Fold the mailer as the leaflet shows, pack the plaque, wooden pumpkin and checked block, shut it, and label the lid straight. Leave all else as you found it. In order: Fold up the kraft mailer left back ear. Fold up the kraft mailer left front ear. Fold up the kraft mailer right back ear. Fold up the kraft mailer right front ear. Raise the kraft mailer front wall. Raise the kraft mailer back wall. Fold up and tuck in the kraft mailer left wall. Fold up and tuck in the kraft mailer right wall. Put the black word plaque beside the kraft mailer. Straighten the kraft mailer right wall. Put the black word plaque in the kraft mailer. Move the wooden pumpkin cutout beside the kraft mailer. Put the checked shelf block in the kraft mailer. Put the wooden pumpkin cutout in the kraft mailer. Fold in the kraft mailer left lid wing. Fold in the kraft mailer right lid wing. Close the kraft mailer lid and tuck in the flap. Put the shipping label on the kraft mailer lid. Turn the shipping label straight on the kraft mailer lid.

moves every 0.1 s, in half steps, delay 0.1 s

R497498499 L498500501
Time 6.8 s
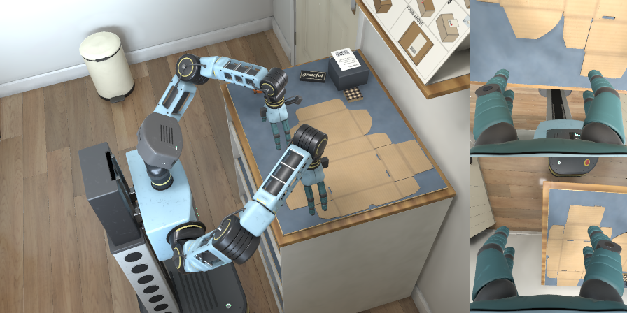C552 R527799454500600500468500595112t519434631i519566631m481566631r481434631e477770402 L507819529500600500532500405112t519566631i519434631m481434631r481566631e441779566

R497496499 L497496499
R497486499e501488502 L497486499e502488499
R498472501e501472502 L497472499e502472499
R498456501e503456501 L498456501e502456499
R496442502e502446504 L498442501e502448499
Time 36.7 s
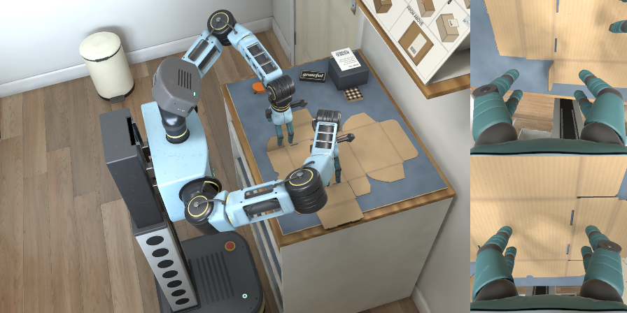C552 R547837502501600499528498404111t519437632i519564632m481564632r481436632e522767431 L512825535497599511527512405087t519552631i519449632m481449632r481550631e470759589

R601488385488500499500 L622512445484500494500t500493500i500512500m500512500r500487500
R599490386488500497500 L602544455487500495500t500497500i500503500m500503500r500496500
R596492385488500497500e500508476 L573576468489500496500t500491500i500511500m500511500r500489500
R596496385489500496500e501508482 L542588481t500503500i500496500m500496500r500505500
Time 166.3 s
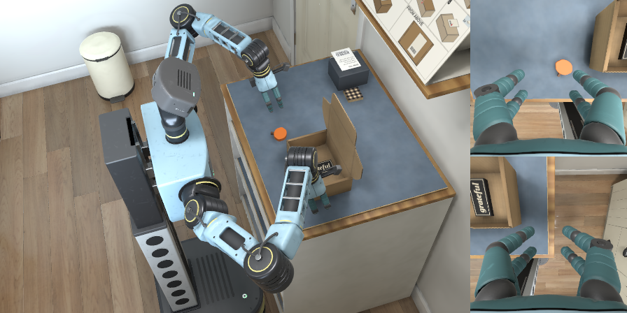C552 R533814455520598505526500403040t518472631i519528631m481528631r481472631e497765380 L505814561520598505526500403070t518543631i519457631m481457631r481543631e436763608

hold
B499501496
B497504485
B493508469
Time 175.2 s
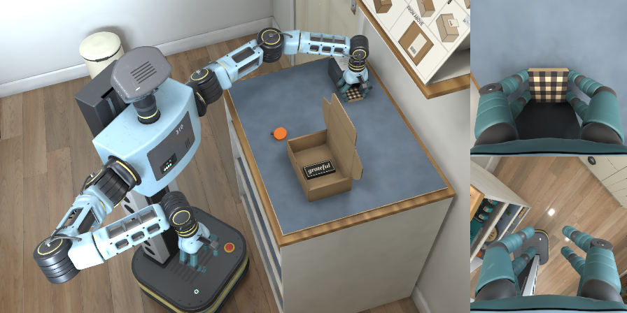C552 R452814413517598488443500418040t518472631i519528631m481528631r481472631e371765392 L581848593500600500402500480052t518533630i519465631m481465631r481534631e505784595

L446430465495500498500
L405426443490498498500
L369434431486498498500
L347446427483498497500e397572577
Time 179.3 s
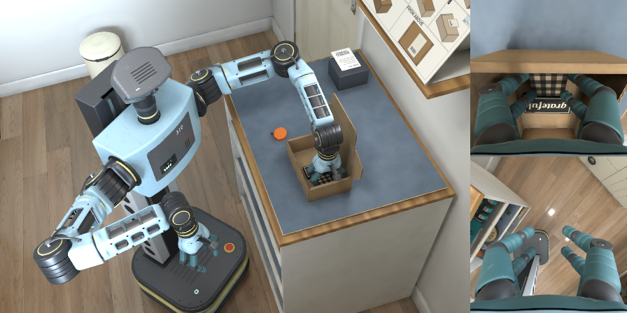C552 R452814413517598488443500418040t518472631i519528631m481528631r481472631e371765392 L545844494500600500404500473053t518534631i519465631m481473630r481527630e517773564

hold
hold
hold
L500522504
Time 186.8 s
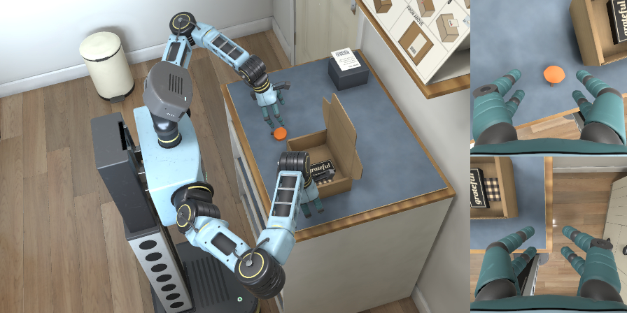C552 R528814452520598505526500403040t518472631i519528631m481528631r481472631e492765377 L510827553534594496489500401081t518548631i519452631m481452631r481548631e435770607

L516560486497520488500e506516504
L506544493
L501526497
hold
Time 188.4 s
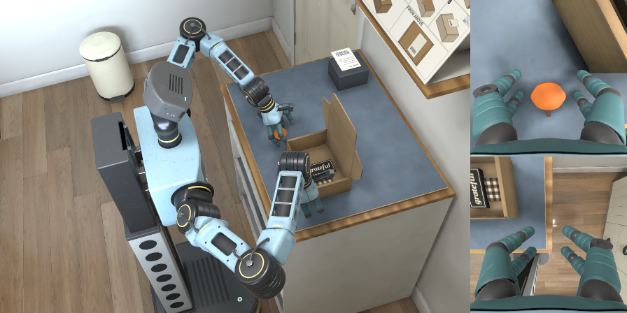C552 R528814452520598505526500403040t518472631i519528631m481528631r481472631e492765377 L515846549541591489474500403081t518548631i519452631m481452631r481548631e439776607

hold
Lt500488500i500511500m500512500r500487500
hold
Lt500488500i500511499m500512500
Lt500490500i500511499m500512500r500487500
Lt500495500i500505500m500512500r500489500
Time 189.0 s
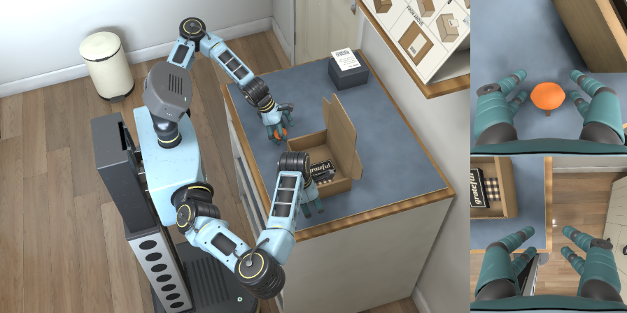C552 R528814451520598505526500403040t518472631i519528631m481528631r481472631e492765377 L514846549541591489474500403060t518537631i519461631m481458631r481541631e439776607

Lt500495500i500505500m500511500r500494500
Lt500498500i500504500m500505500r500495500
Lm500505500r500495500
hold
hold
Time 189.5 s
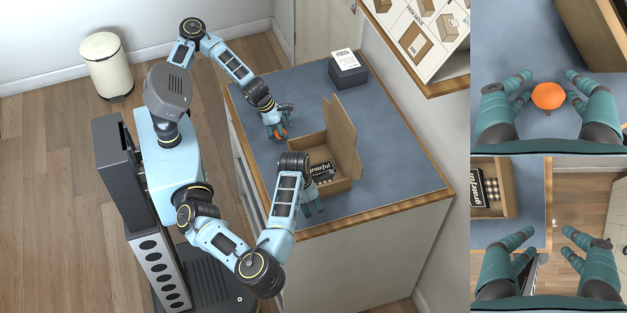C552 R528814452520598505526500403040t518472631i519528631m481528631r481472631e492765377 L514846549541591489474500403045t518530631i519469631m481463631r481537631e439776607

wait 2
Lr500499500
Lt500497500i500504500r500496500
Lt500493499i500511498m500511499r500489499
Lt500488497i500517496m500519497r500481497
Lt500489497i500516495m500520496r500480496
Lt500506501i500492502m500506500r500494500
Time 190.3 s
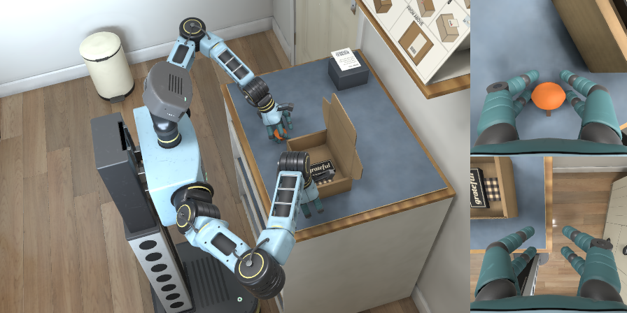C552 R528814452520598505526500403040t518472631i519528631m481528631r481472631e492765377 L514846549541591489474500403024t518521629i519481629m481465631r481535631e439776607

Lm500507500r500493500
Lm500508500r500492500
L500488500m500509500r500491501
L500462500500502500500m500510500r500490500
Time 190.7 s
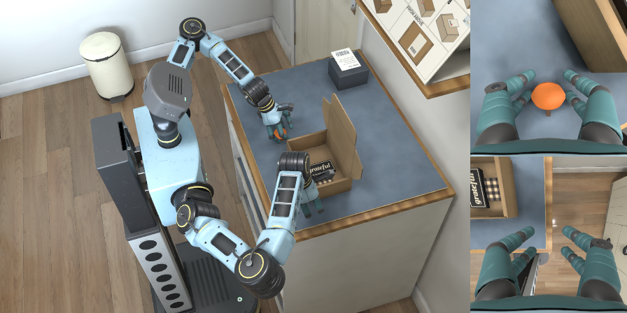C552 R528814452520598505526500403040t518472631i519528631m481528631r481472631e492765377 L514846549541591489474500403040t518529631i519472631m481465631r481534631e439776607

L509430496499518498500m500512499r500489500
L522406485499542498500m500513499r500488499
L539402466499564498500r500487498
L555412442499578498500m500514498r500486498e557464471
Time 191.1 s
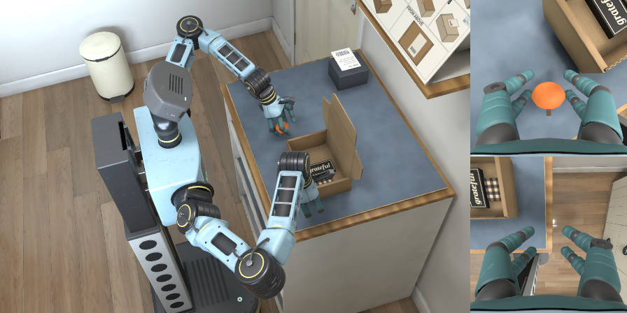C552 R528814452520598505526500403040t518472631i519528631m481528631r481472631e492765377 L517835548539591484462500407042t518529631i519471631m481466632r481535632e438774607

L566432419500584500500m500515497r500485497e586468458
L571452401500588500500m500516497e607474441
L572468389500588500500m500517497r500484497
L573476382500590500500m500517496r500483496
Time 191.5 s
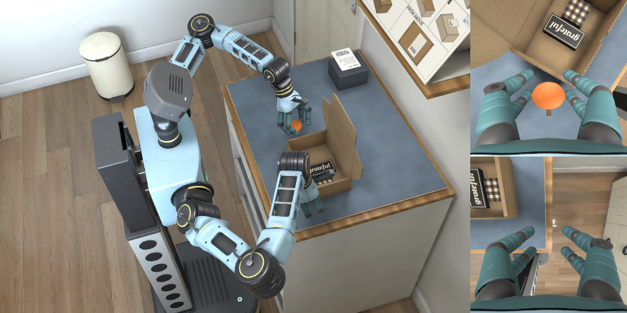C552 R528814452520598505526500403040t518472631i519528631m481528631r481472631e492765377 L527825535527591469425500434042t518529631i519471631m481466632r481534632e450768601

L566486395497578499500m500518496r500482496
L549502420497558499500m500519496r500481496
L530512451497534497500m500520496r500480496
L513512476m500520495r500480495
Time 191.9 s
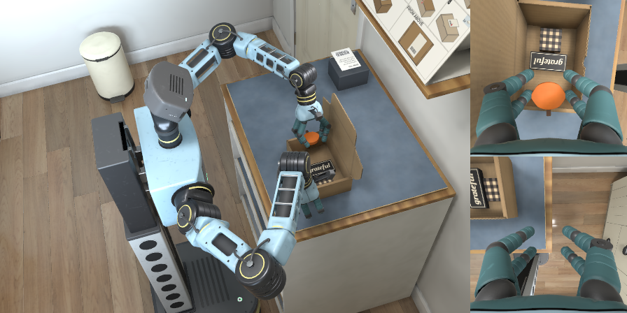C552 R528814451520598505526500403040t518472631i519528631m481528631r481472631e492765377 L537823519512591460405499469042t518529631i519471631m481466632r481534632e468770588

L504506494499506498500m500521495r500479495
Lm500522495r500478495
Lm500523494r500477494
L498500501r500476494
Lm500524494
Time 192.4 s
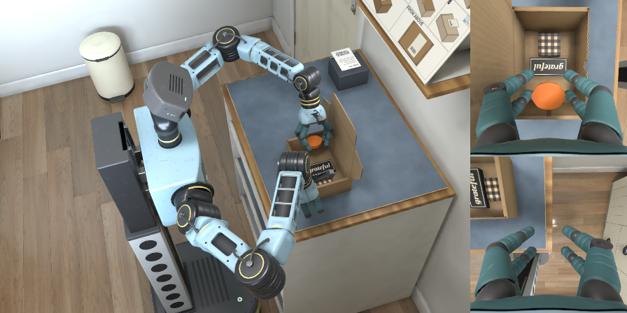C552 R528814451520598505526500403040t518472631i519528631m481528631r481472631e492765376 L539824517511591459404500474042t518529631i519471631m481466632r481534631e471771585

Lm500525493r500475493
L498512501r500474493
L499536498m500526493
L499564498499502498500m500527493r500473493
L499586498m500528492r500472492e510532498
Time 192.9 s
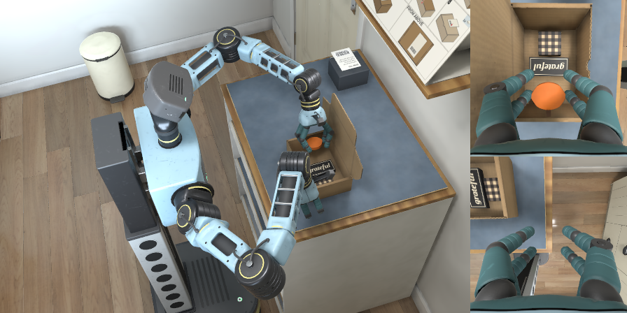C552 R528814451520598505526500403040t518472631i519528631m481528631r481472631e492765376 L539827517511591459404500474042t518529631i519471631m481466631r481534631e471772585

L498588501
L496578502m500529492r500471492
L496558500m500530491r500470491
L496540500
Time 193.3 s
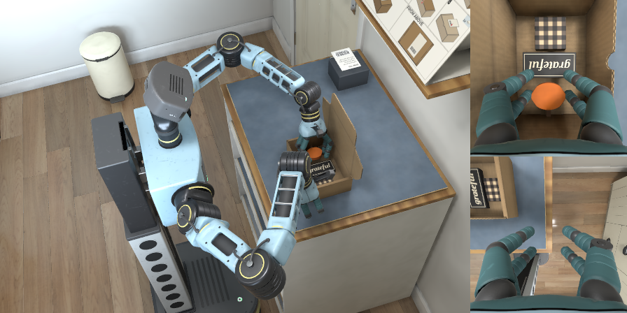C552 R528814451520598505526500403040t518472631i519528631m481528631r481472631e492765376 L539841517511590459403500475042t518529631i519471631m481466631r481534631e472777585

L496526502m500531491r500469491
Lm500532490r500468490
hold
Lm500533489r500467489
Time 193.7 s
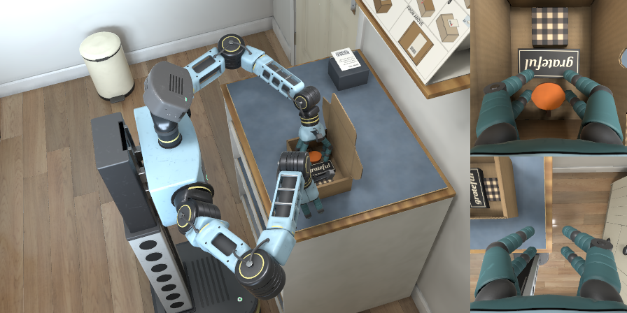C552 R528814451520598506526500403040t518472631i519528631m481528631r481472631e492765376 L539845517511590459403500475042t518529631i519471631m481466631r481533631e473779585

Lm500534489r500466489
hold
L498500501m500535488r500465488
Lm500536488
Lr500464488
Lm500537487
Lm500538487r500463487
Lm500538486r500462487
Lm500539486r500462486
Lm500540485r500461486
Lt500502500i500498500m500538486r500462487
Lt500513500i500487500m500529491r500472492
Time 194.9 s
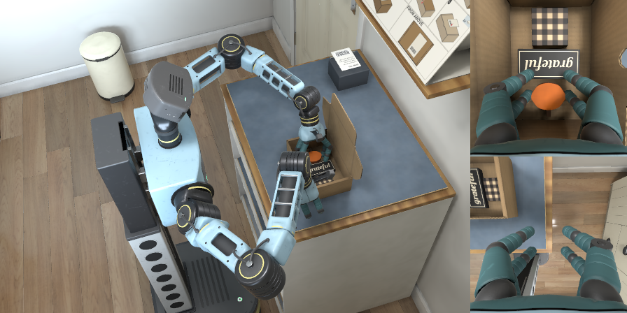C552 R528814451520598505526500403040t518472631i519528631m481528631r481472631e492765377 L539845517511591459403500475042t518529631i519471631m481466631r481533631e473779585

Lt500513500m500527492r500474493
Lm500526493r500475493
Lm500524493r500477494
Lm500523494r500478495
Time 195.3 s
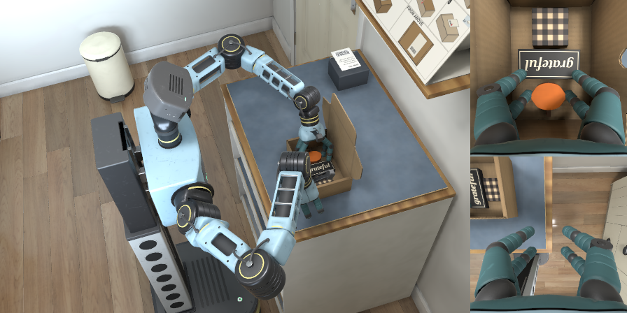C552 R528814451520598505526500403040t518472631i519528631m481528631r481472631e492765377 L539845517511591459403500474067t518542631i519459632m481466631r481534631e473780585

Lm500521494r500480495
Lm500520495r500481496
Lm500518496r500483496
L498498501m500516496r500484496
Lm500515497r500485497
Lm500513497r500487497
Lm500511498r500488498
Lm500510499r500490499
Lm500508499r500491499
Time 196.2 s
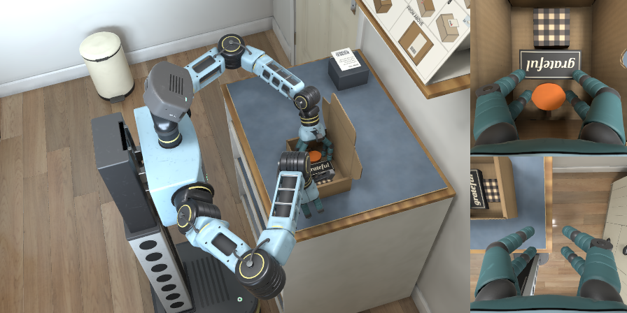C552 R528814451520598505526500403040t518472631i519528631m481528631r481472631e492765376 L539845517511590459403500474068t518542631i519458631m481466631r481535631e473779585

Lm500507499r500493499
Lm500505500r500494500
Lm500504500r500495500
Lm500502500r500497500
Lm500501500r500498500
Lm500501500r500499500
Lm500499500r500501500
Lm500498500r500503500
Lm500497500r500504500
Lm500496500r500505500
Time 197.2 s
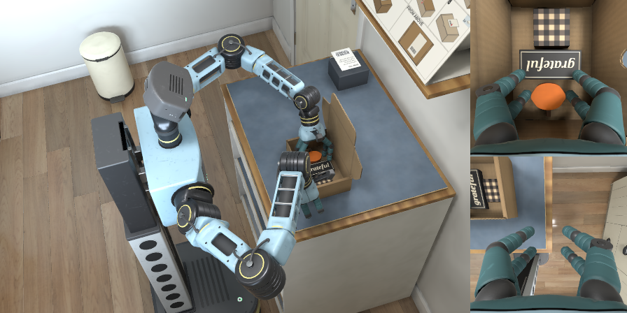C552 R528814451520598505526500403040t518472631i519528631m481528631r481472631e492765376 L539845517511590459403500474068t518542631i519458631m481463631r481536631e473779585

Lm500495500r500505500
hold
L498498501
L497494499
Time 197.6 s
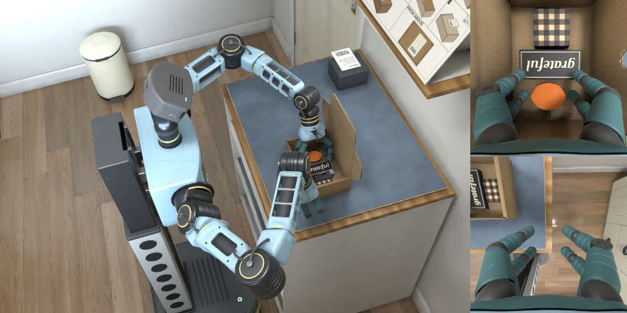C552 R528814451520598505526500403040t518472631i519528631m481528631r481472631e492765376 L539845517511590459403500474068t518542631i519458631m481459631r481542631e473779585

hold
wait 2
L498498501
hold
hold
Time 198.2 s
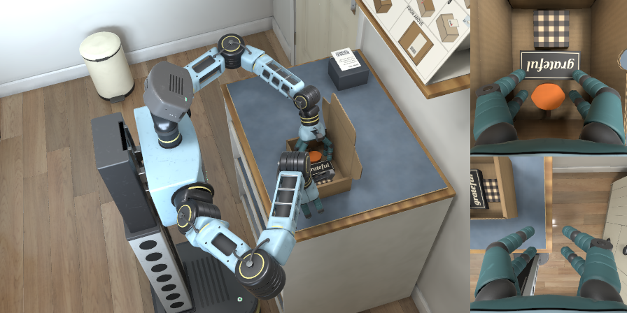C552 R528814451520598505526500403040t518472631i519528631m481528631r481472631e492765376 L539844517511590459403500474068t518542631i519458631m481458631r481542631e473779585

hold
R498498501500502500500 L498494501
R506494504501510502500 L496472502501496502500
R516488506501518502500 L495444503499492503500
R528482509503530503500 L489422505498482510500
R538476511504540505500 L483412510494472516500
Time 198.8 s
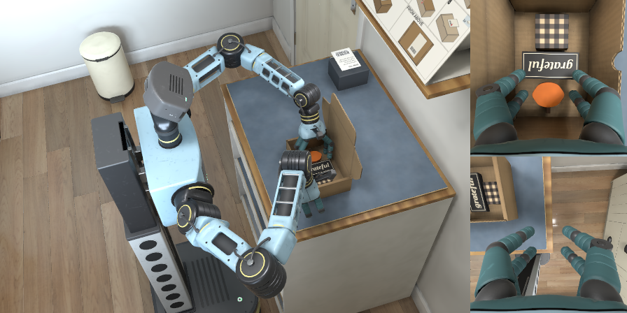C552 R529813452520598505522501402040t518472631i519528631m481528631r481472631e492765377 L539841517511591459404500473068t518542631i519458631m481458631r481542631e472778585

R543474513504548505500 L478420515491462519500
R546472514505550506500 L476436520490458522500
R547472516506550504500 L475450523490456520500
R546472514506550504500 L474458525488456521500e466482527
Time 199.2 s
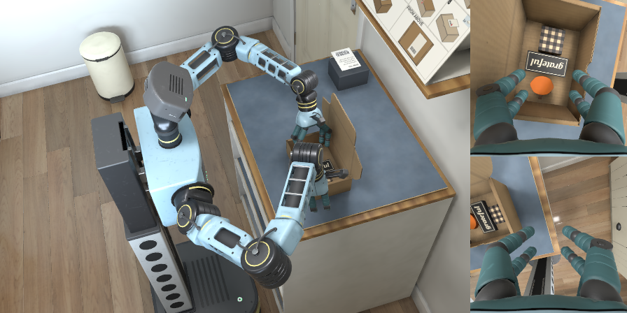C552 R536809454517598503498503400040t518472631i519528631m481528631r481472631e496761382 L536828519510590458411490456068t518542631i519458631m481458631r481542631e469772588

R548472513506550504500 L472460531485456520500e462482528
R546470514504550505500e519474542 L473462537484456518500
R546470514504550505500e518474543 L475462542484456518500
R546470514506550504500e518476543 L480464547484456518500
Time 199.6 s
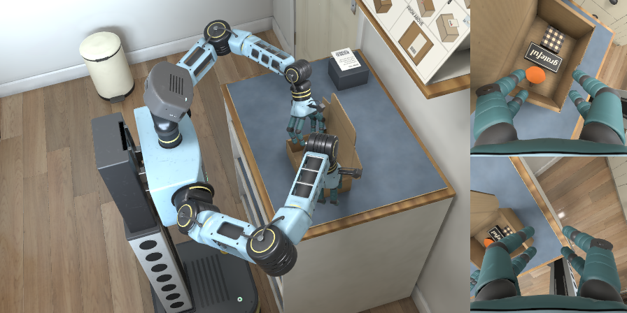C552 R544805456515599501470506405040t518472631i519528631m481528631r481472631e499758388 L532821524512588454426476437068t518542631i519458631m481458631r481542631e462769593

R548472513508550503500 L487468552484456518500
R547472511507550501500 L491472557484456518500
R547472511507550501500 L498476563482456517500
R547472511507550501500 L503480569482456517500
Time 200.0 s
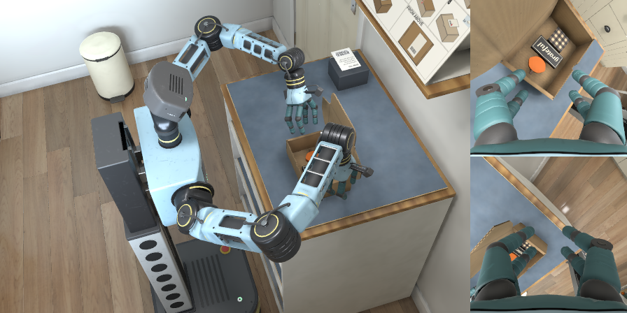C552 R552801458512599501444508417040t518472631i519528631m481528631r481472631e502754395 L530816532515585449447464423068t518542631i519458631m481458631r481542631e455769598

R546472514509550500500 L509484573482456517500
R546472514508550498500 L513488576482456519500
R547472511508550498500 L516492577482456517500
R547472511508550498500 L516494578480456518500
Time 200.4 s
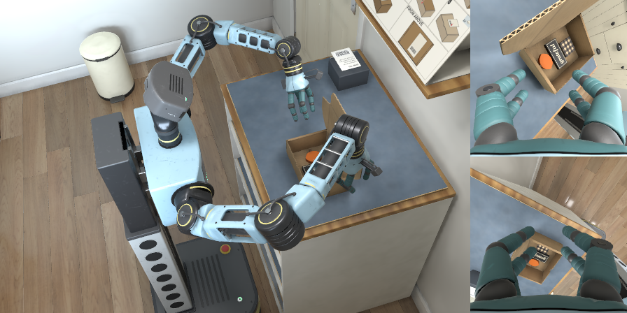C552 R560796460512599502423510437040t518472631i519528631m481528631r481472631e504752401 L531813543520581445471451418068t518542631i519458631m481458631r481542631e449771602

R545472512508550498500 L517498580479456516500
R544474510508548498500 L520500581478458515500
R537478509506540499500 L524498581475458514500
R528482507504530500500 L528492580475460514500
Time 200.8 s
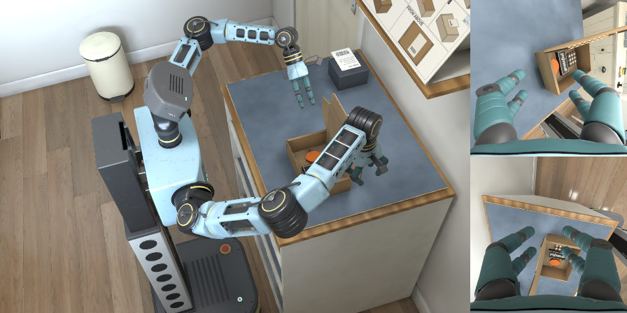C552 R568792462512599503409512461040t518472631i519528631m481528631r481472631e507751408 L534812556527576441497439420068t518542631i519458631m481458631r481542631e445774604

R515490504504518498500 L530488565479466512500e508504498
L529486548485476509500e516494492
R501498497 L519490527492486506500e516494492
hold
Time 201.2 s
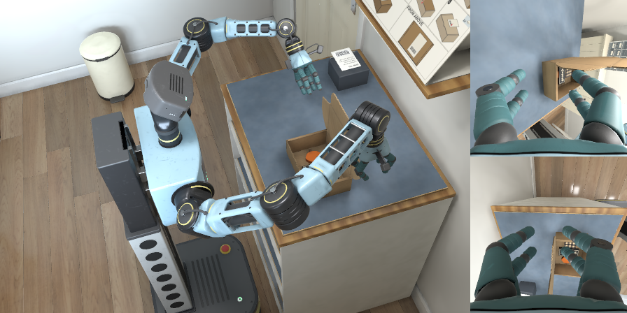C552 R572790464513599503404513474040t518472631i519528631m481528631r481472631e508751412 L540811568533571437516430430068t518542631i519458631m481458631r481542631e444775605

R498498496500500500500
L500498500
hold
hold
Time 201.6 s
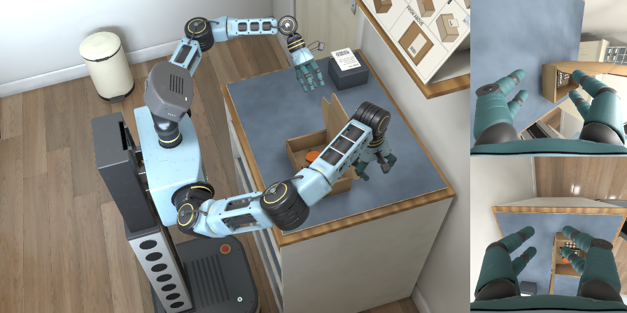C552 R572790463513599503404513474040t518472631i519528631m481528631r481472631e508751412 L541810569534570437519430432068t518542631i519458631m481458631r481542631e445774604

R489504525 L507504472t500488500i500511500m500512500r500488500
R481508553e505492535 L516510449
R471512590 L524516427t500488500i500511500m500512500r500488500
R464516613500502500500 L526518422499500498500t500489500i500512500m500512500r500488500
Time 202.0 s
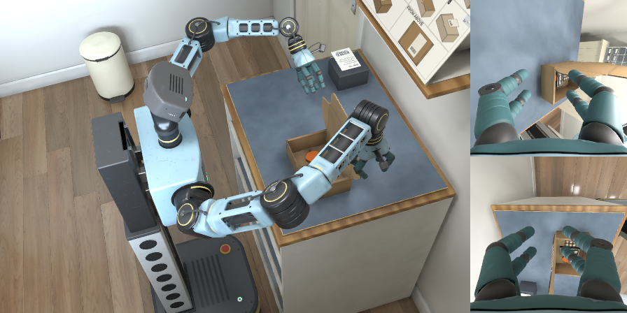C552 R571790466513599503404513474040t518472631i519528631m481528631r481472631e508751414 L542811566534570437519430432053t518534631i519465632m481465631r481535631e447774604

R460524629 L524516427t500496499i500507499m500506499r500494499
R458532634 L518512439t500496500m500504500r500496500
R458542634 L510506460t500496499i500507498m500506499r500494499
R460552627 Lt500490498i500515496m500515496r500485496
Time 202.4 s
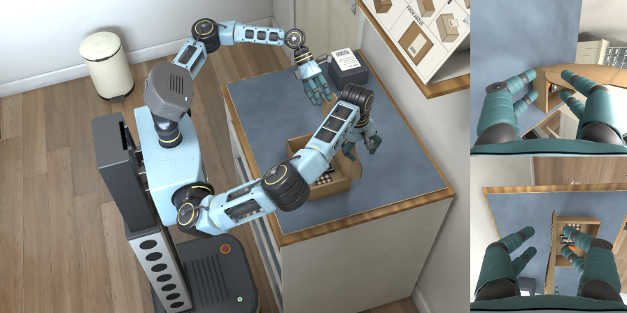C552 R565794486513599503404513475040t518472631i519528631m481528631r481472631e509750426 L547814555534570437519429432035t518526631i519474631m481474631r481526631e452774601

R467550606 Lt500498499i500504499m500504499r500496499
R475544580 Lt500502501i500498501m500498501r500502501
R484538547
R490534522
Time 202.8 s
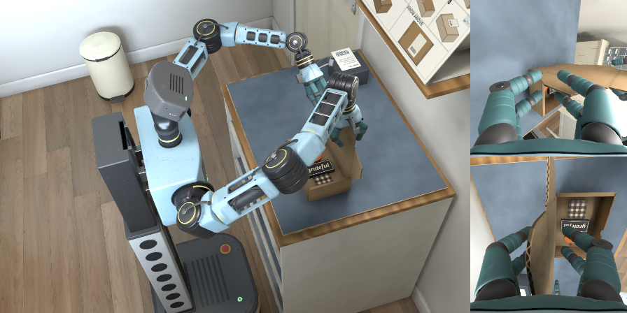C552 R560802504513599502404513475040t518472631i519528631m481528631r481472631e510753439 L547814553535570437519429432024t518521630i519481629m481481630r481519630e453774601

R495530504 Li500498501
R497524499
Lm500499500r500501500
L497500499
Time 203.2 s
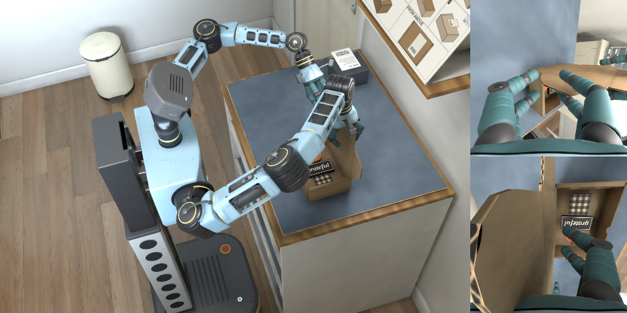C552 R559807508513599503404513475040t518472631i519528631m481528631r481472631e510755441 L547814552535570437519429432030t518523631i519477631m481478631r481522631e453774601

hold
hold
hold
hold
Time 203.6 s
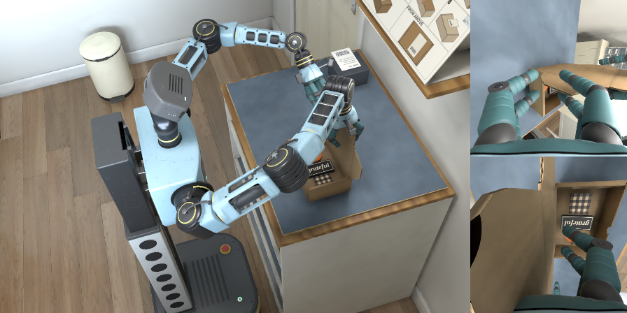C552 R559807508513599503404514475040t518472631i519528631m481528631r481472631e511755441 L547815553535570437519429432030t518523631i519477631m481477631r481523631e453774601

hold
hold
L502498495
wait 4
Rt500512500i500487500m500489500r500511500
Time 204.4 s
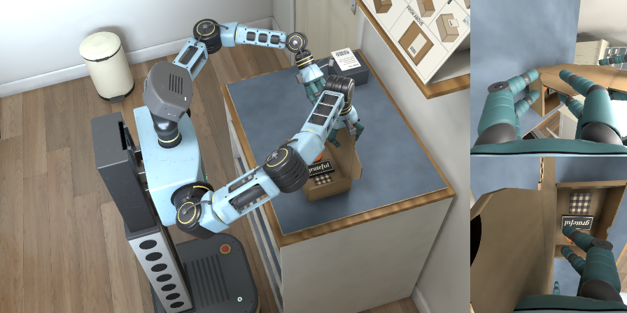C552 R559807508513599503404514475040t518472631i519528631m481528631r481472631e511755441 L547814552535570437519429432030t518523631i519477631m481477631r481523631e453774601

hold
Rt500513499i500487499m500489500r500512500
Rt500506499i500494499m500493500
Rt500505500i500495500
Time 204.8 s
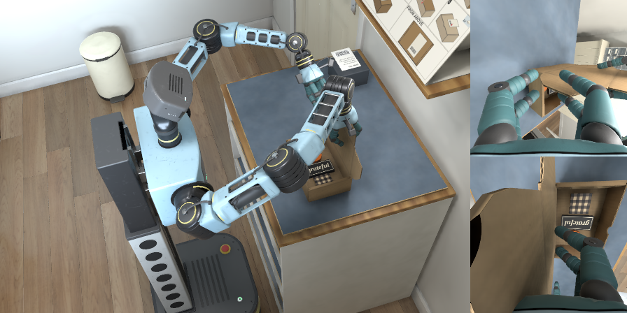C552 R559807508513599503404514475014t518485631i519516631m481518631r481483631e511755441 L547814552535570437519429432030t518523631i519477631m481477631r481523631e453774601

Ri500497500m500496500r500504500
Rt500502500i500496499m500497499r500504499
Rt500506497i500490496m500490496r500510496
Rt501500500i500500501m500498500r500501500 L489500496500502500500
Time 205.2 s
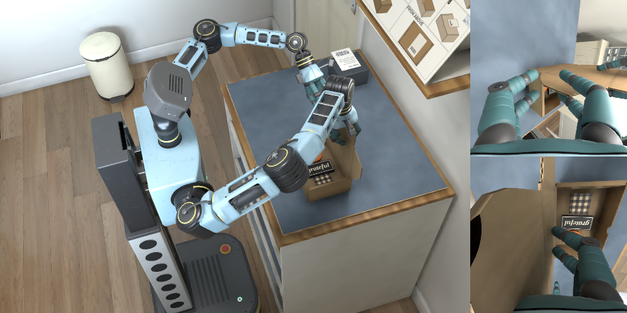C552 R559807508513599503404514475007t518488631i519511631m481513630r481487630e511755441 L547814552535570437519429432030t518523631i519477631m481477631r481523631e453774601

Rt500499501i500502501 L470500492
Ri500504501m500503502r500497502 L453500484
L441498477
Ri500501500 L440498466
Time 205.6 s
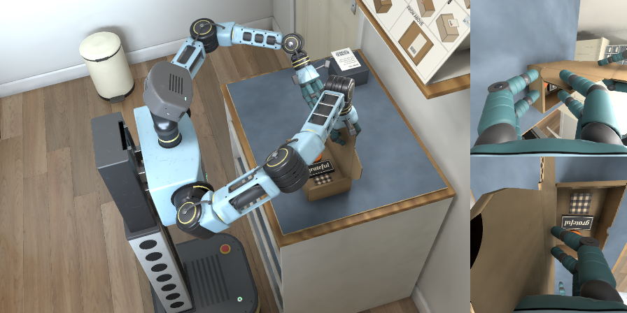C552 R559807508513599503404514475007t518488631i519512631m481511631r481488631e511755441 L543814551534570437518429432030t519523631i519477631m481477631r481523631e450774602

L446498455e472492511
L458498442e484486503
Re498500505 L472500431
L492500426
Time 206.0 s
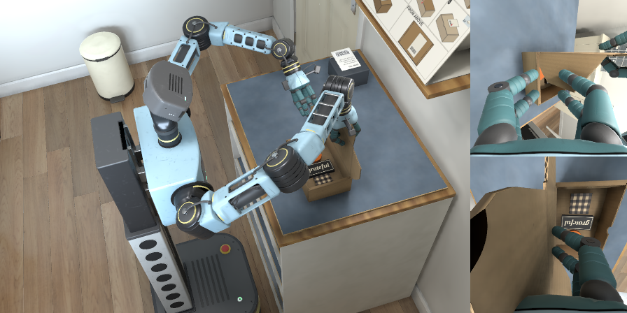C552 R559807508513599504404514475008t518488631i519512631m481513631r481488631e511755441 L535814544535569437518429432029t519522631i519477631m481477631r481523631e444773605

Rm500499500 L509500425
L527500430
L540500439
L548500451t500503501
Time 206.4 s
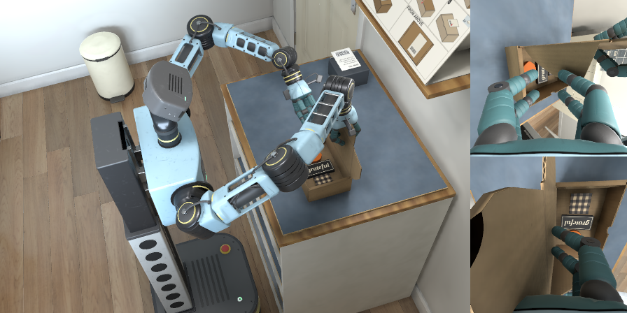C552 R559807508513599504404514475008t518488631i519512631m481512631r481488631e510755441 L537814533534570437518429432028t519521630i519477631m481477631r481523631e449771602

L550500466t500504501
L543500478
L530500488
L517498494
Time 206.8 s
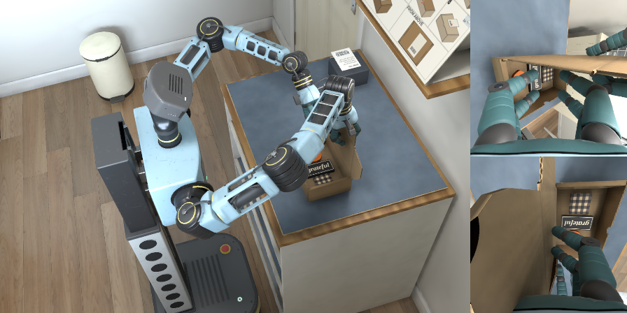C552 R559807508513599503404513475008t518488631i519512631m481512631r481488631e510755441 L544815528534570437518429432030t518523631i519477631m481477631r481523631e457770597

L510498498
hold
hold
L486498502
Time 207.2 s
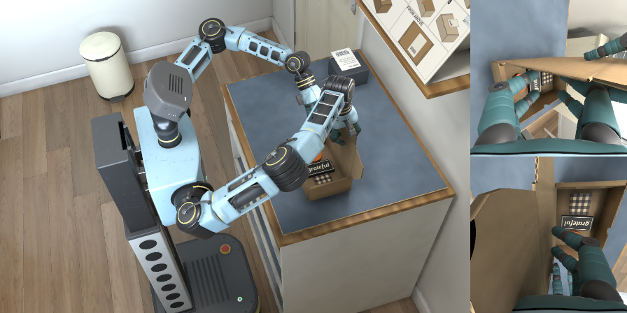C552 R559807508513599503404513475008t518488631i519512631m481512631r481488631e510755441 L546814527534570437518429432030t518523631i519477631m481477631r481523631e459770596

L458498513
L436500532
L431500552
L446500569
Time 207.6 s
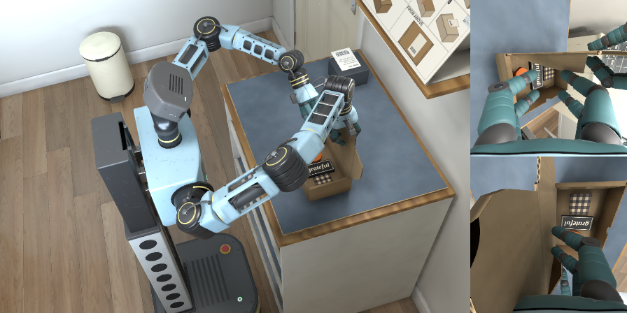C552 R559807508513599503404513475008t518488631i519512631m481512631r481488631e510755441 L540814530535569437518429432032t518525631i519477631m481477631r481523631e454770599

L467500577t500499500
L485500567e464508517
L493500543e484504508
L498500519t500499500
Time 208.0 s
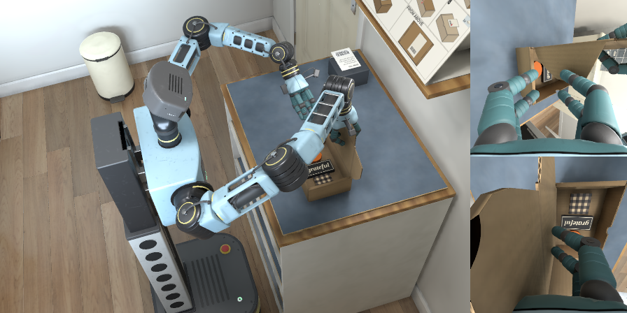C552 R559807508513599503404513475008t518488631i519512631m481512631r481488631e510755441 L534814542534569437518429432031t518524631i519477631m481477631r481523631e445773604

hold
hold
hold
hold
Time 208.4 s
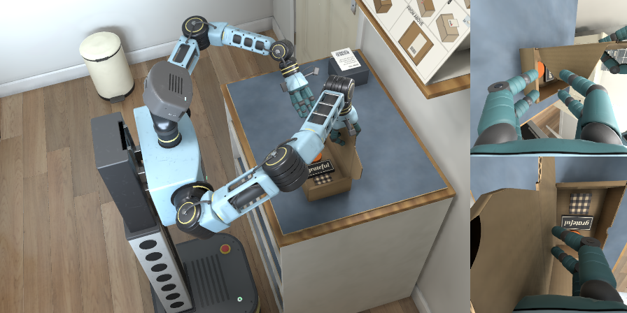C552 R559807508513599503404513475008t518488631i519512631m481512631r481488631e510755441 L534814543534569437518429432030t518523631i519477631m481477631r481523631e444773605

R503486483t500494500i500505500m500506500r500495500 L490482516507500501500t500505500i500495500m500495500r500505500
R508464465t500489500i500511500m500511500r500489500 L481462535512498503500
R518442425 L475436556520486510500
R524428390502496499500m500507500 L474422563524470520500
R527436373507480492500 L490428544522450527500
